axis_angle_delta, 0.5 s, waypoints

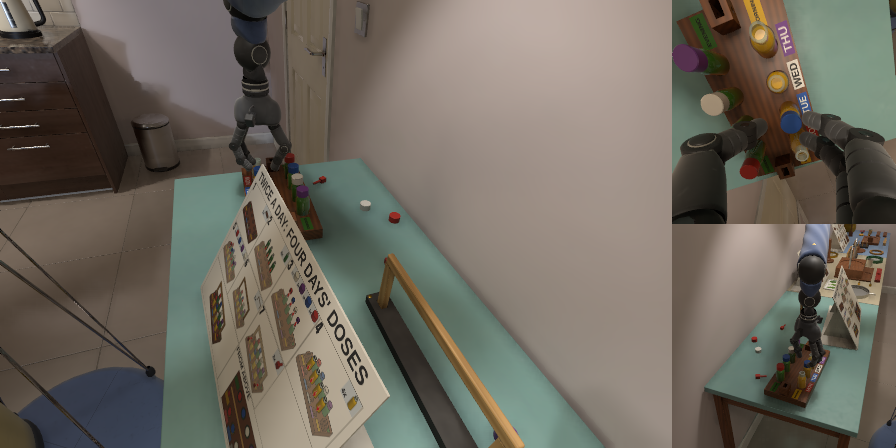R 682 37 122, 0 0 -100, -72 69 0, 44, tips 0 -33 176, 15 33 178, -15 32 178. Camera 337 -680 543, 51 59 -62, 79 -62 6

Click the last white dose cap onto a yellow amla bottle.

position: 8.0 -6.3 2.4; rotation: -0.62 0.78 -0.12 0.1; gripper: 4.4; thumb: 0.0 -0.1 0.0; index: 0.0 0.1 0.0; middle: 0.0 0.1 0.0
